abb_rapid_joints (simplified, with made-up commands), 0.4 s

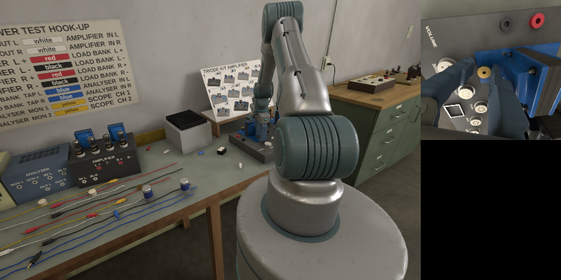R joints 52 53 90 1 33 75, 420 -493 54, 5 -5 -100, 78 -62 7, 32. Torso joints 253. Base. Camera -69 385 589, 61 -63 -49, -74 -67 -7
MoveAbsJ [52.0,52.6,89.8,1.3,33.3,75.2], v10, fine, tool0;
g_MoveTo 32.2;
Set_torso [253.2];
Set_base [0.0,0.0,0.0];

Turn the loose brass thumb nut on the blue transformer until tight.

MoveAbsJ [52.2,52.8,89.4,5.9,35.7,21.7], v50, fine, tool0;
